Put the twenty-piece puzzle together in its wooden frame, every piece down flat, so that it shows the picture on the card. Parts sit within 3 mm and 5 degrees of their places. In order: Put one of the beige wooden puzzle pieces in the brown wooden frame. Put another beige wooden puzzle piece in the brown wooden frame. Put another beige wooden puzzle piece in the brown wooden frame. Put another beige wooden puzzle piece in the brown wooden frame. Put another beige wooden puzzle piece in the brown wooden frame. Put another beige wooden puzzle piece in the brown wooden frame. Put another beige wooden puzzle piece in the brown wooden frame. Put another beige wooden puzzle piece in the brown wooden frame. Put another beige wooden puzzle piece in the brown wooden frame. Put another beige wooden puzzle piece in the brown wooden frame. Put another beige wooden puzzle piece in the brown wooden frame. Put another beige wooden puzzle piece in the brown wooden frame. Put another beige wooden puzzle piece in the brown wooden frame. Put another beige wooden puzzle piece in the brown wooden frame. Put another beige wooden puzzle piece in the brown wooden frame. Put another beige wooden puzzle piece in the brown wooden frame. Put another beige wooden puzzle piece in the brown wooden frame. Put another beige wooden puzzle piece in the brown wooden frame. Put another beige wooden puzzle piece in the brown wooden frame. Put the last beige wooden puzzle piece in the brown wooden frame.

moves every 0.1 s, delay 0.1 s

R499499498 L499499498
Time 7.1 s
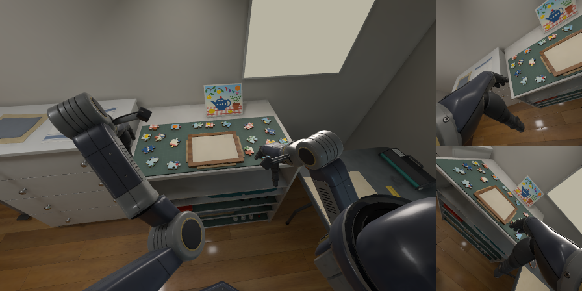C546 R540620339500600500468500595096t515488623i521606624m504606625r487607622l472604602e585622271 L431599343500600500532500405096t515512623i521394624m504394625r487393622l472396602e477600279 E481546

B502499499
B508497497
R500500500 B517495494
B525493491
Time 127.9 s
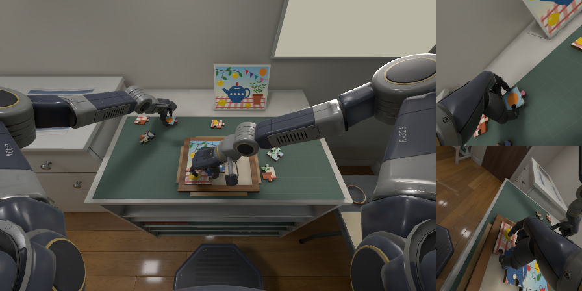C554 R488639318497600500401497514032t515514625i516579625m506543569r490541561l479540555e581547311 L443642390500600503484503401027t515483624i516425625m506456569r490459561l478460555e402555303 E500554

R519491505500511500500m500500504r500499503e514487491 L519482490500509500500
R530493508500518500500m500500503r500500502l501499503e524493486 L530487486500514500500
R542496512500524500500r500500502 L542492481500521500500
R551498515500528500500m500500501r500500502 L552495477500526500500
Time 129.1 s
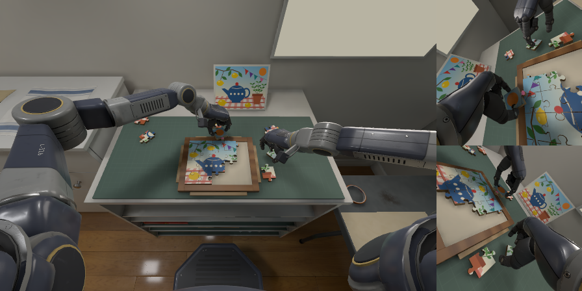C554 R549635339498600502450497587032t515514625i515579625m506543574r490540566l479539559e617545276 L503634364502600501405502468027t515483624i516425625m506456569r490459561l478460555e414566311 E500554

R540499513501506500500e506497485 L539504482500521499500e533513509
R531499510501504499500e505501489 L531506485500517499500
R522499507500502499500e502501495 L521506489500512500500
R514499504 L514505492500508500500
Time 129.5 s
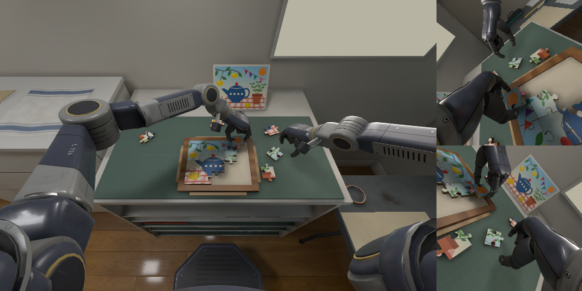C554 R565635344499600503458497591032t515514625i515579625m506543574r490540566l479539559e619542269 L520637356502600500400502498027t515483624i516425625m506456569r490459561l478460555e429571315 E500554

R508499502 L508504495500504499500
R504499501 L504504497501502499500
L501502498t502495500i500504500m500500499
L500500498500501500500
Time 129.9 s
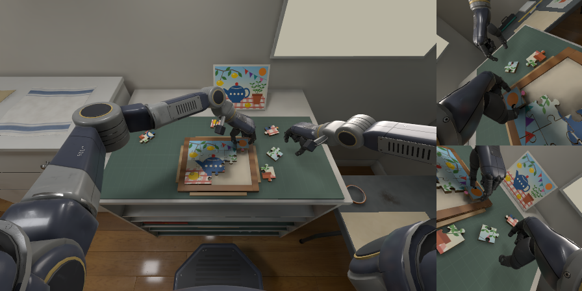C554 R569634346499600503458497591032t515514625i515579625m506543574r490540566l479539559e620542267 L524639355503600500400503504027t515483624i516425625m506456569r490459561l478460555e434574315 E500554

hold
R499500499
L499500499
Lt499496499i500505499
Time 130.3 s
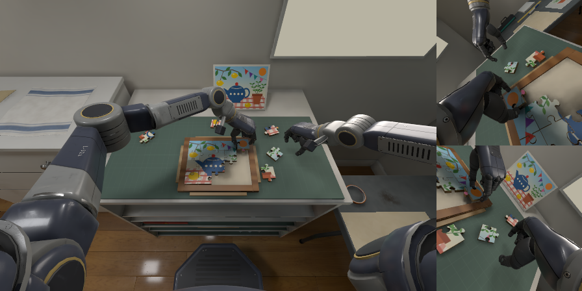C554 R569635346499600503458497591032t515514625i515579625m506543574r490540566l479539559e620542267 L524639354503600500400503505027t517482624i515425626m506457568r490459561l478460555e434574316 E500554

hold
hold
hold
hold
R497498499 L497499499
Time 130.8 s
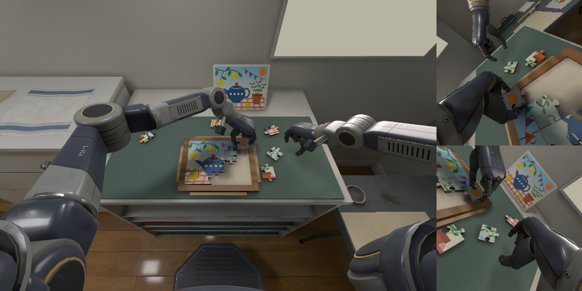C554 R569635346499600503458497591032t515514625i515579625m506543574r490540566l479539559e620542267 L524639355503600500400503505027t516483624i515425625m506457568r490459561l478460555e434574316 E500554

hold
R498499499
hold
hold
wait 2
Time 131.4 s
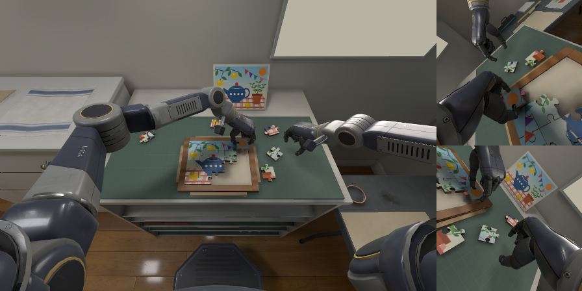C554 R569634346499600503458497591032t515514625i515579625m506543574r490540566l479539559e620542268 L523639355503600500400503504027t516483624i515425625m506457568r490459561l478460555e434574315 E500554

L499499499
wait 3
L499499499500501500500t499495500
L499500500
hold
L499501499
hold
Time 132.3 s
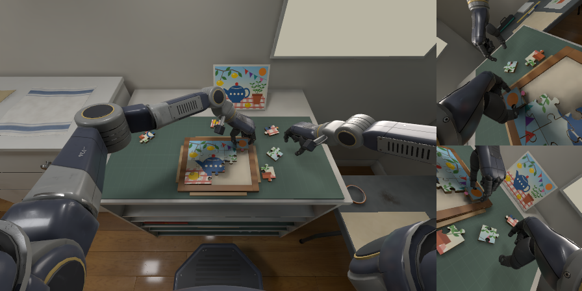C554 R569634346499600503458497591032t515514625i515579625m506543574r490540566l479539559e620542268 L523640355503600500400503505027t515483624i515425625m506457568r490459561l478460555e434575315 E500554

L499501499
hold
hold
hold
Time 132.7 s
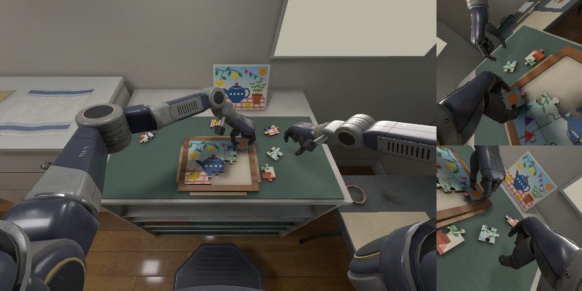C554 R569634346499600503458497591032t515514625i515579625m506543574r490540566l479539559e620542268 L523640355502600500400502505027t515483624i515425625m506457568r490459561l478460555e435575315 E500554

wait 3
Lt500498500i500502500
Lt500501500i500501500
Lt500502500i500498500
Lt500503500i500497500
Li500497500
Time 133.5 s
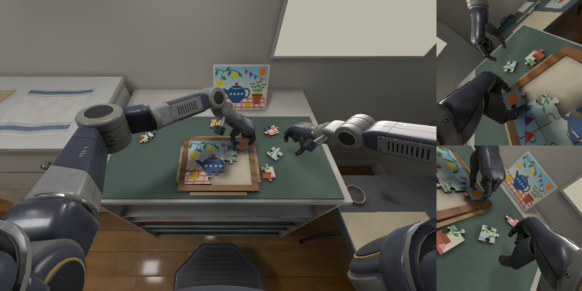C554 R569634346499600503458497591032t515514625i515579625m506543574r490540566l479539559e620542268 L523640355502600500400502505029t515485624i515424625m506457568r490459561l478460555e435575315 E500554

Li500497500
hold
Li500499500
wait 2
R498497499500503500500 L499496499
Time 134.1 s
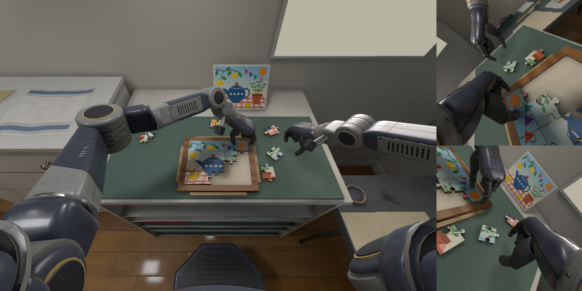C554 R569634346499600503458497591032t515514625i515579625m506543574r490540566l479539559e620542268 L523640355502600500400502505033t515486624i515421625m506457568r490459561l478460555e435575315 E500554

R497494499500507500500e501502499 L498492499
R496489498500513500500e505510493 L495489497500498500500m500500503r500500502l500500501
R496483498500520500500 L491489495500494500500m500500505r500501503l500500502
R494478499500529500500 L482491492500487500500m500500505r500501503
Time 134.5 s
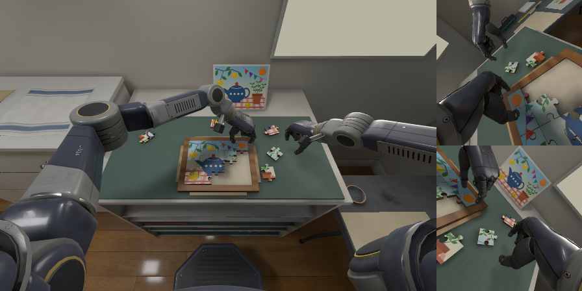C554 R568631345499600502472498596032t515514625i515579625m506543574r490540566l479539559e620543266 L522637354502600500400502503033t515486624i515421625m506457569r490459562l478459556e433573315 E500554

R493475499500536500500 L471493490501480500500t500499500r500501503l500500502e463481493
R493478500500537499500 L463496489501475500500m500500502r500500502e459469490
R493483500500535499500e486501533 L459498488500471500500e465457490
R493487499500532500500e484499534 L459499489499471500500l501501501e475453488
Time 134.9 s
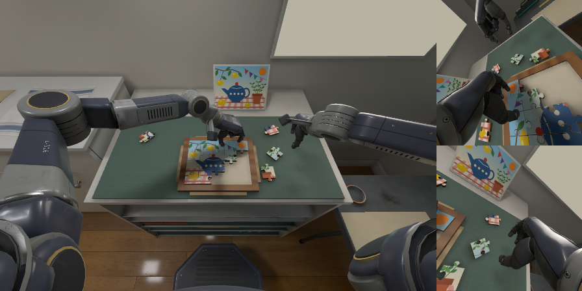C554 R566621346500600503524497597032t515514625i515579625m506543574r490540566l479539559e620548270 L509634351502600502405502470032t515486624i515421625m506457574r490460565l478460558e418563313 E500554

R495490499500529500500e483500533 L462499491499473500500e479467486
R495494499499527500500e481502532 L465500492499474500500e476494485
R494496499499529499500e477500534 L461500494499471500500e466520480
R493498499499535499500e472499537 L452500498500465500500e463529475
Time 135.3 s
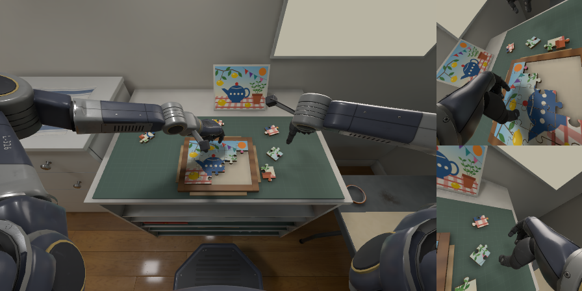C554 R564617346501600503564497576032t515514625i515579625m506543574r490540566l479539559e613548283 L492634347501600501425502434032t515486624i515421625m506457574r490460566l479460559e405551306 E500554

R492500499499539500500e468505537 L446499501501461500500e468525474
R492505499499541500500e465502534 L445499504501460500500e477518476
R493511499499541500500e461491531 L445499508500459500500e485515481
R494514499500541499500e460486527 L445500511500459501500e490512487
